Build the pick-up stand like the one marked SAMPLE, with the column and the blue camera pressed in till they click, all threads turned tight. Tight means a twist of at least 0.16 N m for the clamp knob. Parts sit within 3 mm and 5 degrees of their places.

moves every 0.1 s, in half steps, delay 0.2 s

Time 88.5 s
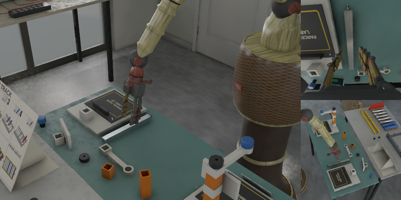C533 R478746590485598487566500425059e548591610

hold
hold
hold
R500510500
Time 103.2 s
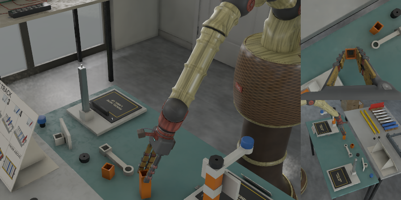C533 R497738493467594492475499597035e573599553

R494430511
R487412525500502497500
R475406544500506497500
R463412560500512497500
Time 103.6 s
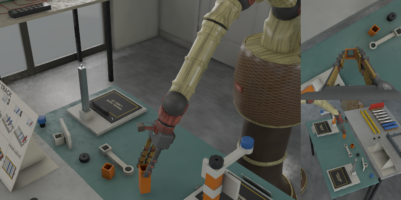C533 R496727494467594492476499597035e574590556

R453422573500516497500
R449430578500520497500
R448438585500524497500
R448442588500526497500
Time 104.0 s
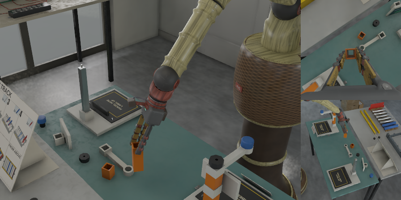C533 R487711507468595495485500599035e572579565

R446442587501526499500
R446442587501526499500
R446442587501526499500
R446442587501528499500
